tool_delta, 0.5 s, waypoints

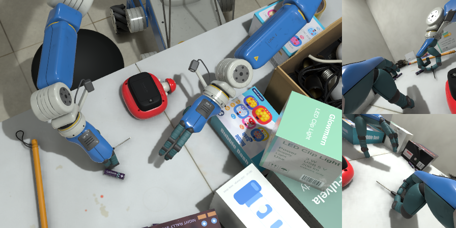R -81 1286 516, 17 98 14, 63 0 -77, 0, tips 18 36 107, 19 54 108, 6 44 66. L 70 1239 533, -53 76 -38, 28 58 77, 85, tips 15 3 124, 21 -97 125, 4 -97 125. Base. Camera 1289, 5 90 44, 100 -6 0

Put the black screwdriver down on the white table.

R499500507500500500500t500503499i501496497m500500500 L500500500
